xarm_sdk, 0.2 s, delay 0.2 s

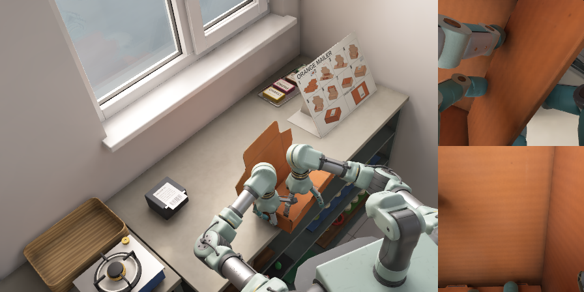R 536 -54 26, -2 5 -100, -100 5 2, 142, tips 0 -82 147, 73 42 146, -65 37 149. L 521 67 30, 4 -6 -100, -100 7 -4, 25, tips 0 19 142, 22 -20 144, -13 1 139. Base. Camera -311 405 1291, 70 -17 -70, -35 -93 -13
right.set_servo_cartesian([536.1, -54.0, 26.0, 178.8, 2.8, -92.7])
right.set_gripper_position(850)
right.move_thumb(0.0, -82.2, 146.7)
right.move_index(72.5, 41.8, 145.6)
right.move_middle(-64.9, 37.3, 148.8)
left.set_servo_cartesian([520.5, 67.2, 30.2, -177.5, -3.4, -94.4])
left.set_gripper_position(152)
left.move_thumb(0.0, 18.8, 141.9)
left.move_index(22.3, -20.2, 144.3)
left.move_middle(-13.0, 1.1, 138.8)
base.move(0.0, 0.0, 0.0)

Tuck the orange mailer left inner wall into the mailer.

right.set_servo_cartesian([525.2, -35.6, 17.2, 178.5, 2.7, -92.8])
right.set_gripper_position(849)
right.move_thumb(0.0, -81.3, 147.1)
right.move_index(69.7, 40.2, 147.8)
right.move_middle(-75.6, 43.3, 144.4)
left.set_servo_cartesian([520.2, 67.1, 26.4, -178.1, -3.2, -94.2])
left.set_gripper_position(56)
left.move_thumb(0.0, 1.4, 132.0)
left.move_index(-12.9, 8.4, 117.4)
left.move_middle(9.2, -0.6, 126.7)
